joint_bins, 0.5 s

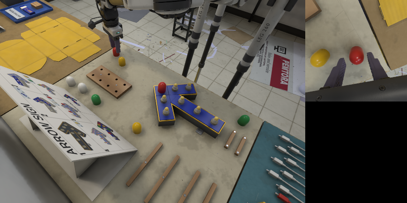R joints 2 101 108 106 83 70 -91, 536 -383 44, 0 1 -100, -24 -97 0, 47. Torso joints 647. Base. Camera 977 205 548, -48 -36 -80, -64 77 4

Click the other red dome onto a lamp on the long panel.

131 122 135 125 135 123 127 50 128 128 128 128
